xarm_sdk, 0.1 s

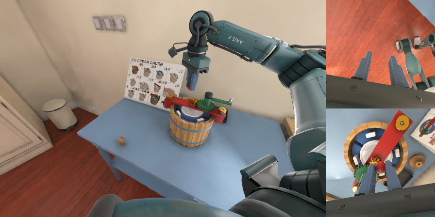R 462 -308 274, 1 0 -100, 100 -6 1, 20. L 387 331 273, 0 0 -100, -44 -90 0, 34. Base. Head -23 39. Camera 108 -34 503, 72 -30 -63, -39 -92 0
right.set_servo_cartesian([461.8, -307.9, 274.4, 179.7, -0.2, 86.4])
right.set_gripper_position(152)
left.set_servo_cartesian([386.8, 330.6, 273.2, 180.0, 0.1, -26.0])
left.set_gripper_position(263)
base.move(0.0, 0.0, 0.0)
head.move(-23.0, 38.9)

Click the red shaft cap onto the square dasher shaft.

right.set_servo_cartesian([444.1, -324.3, 272.4, 180.0, -0.3, 85.7])
right.set_gripper_position(74)
left.set_servo_cartesian([386.8, 330.7, 272.9, 180.0, 0.1, -26.0])
base.move(0.1, 0.3, 0.0)
head.move(-22.9, 38.9)
